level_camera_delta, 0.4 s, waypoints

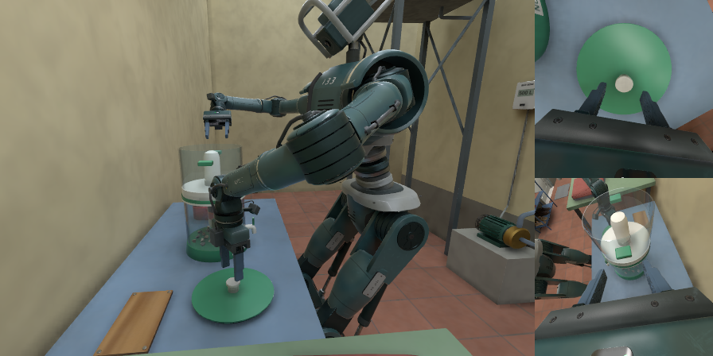R -198 67 1015, 7 64 -77, -100 1 -9, 64. L -94 365 568, 0 100 0, 58 0 -82, 60. Base. Camera 441, 0 23 97, 100 2 0

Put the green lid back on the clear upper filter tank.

R500500500 L501545500500500500500
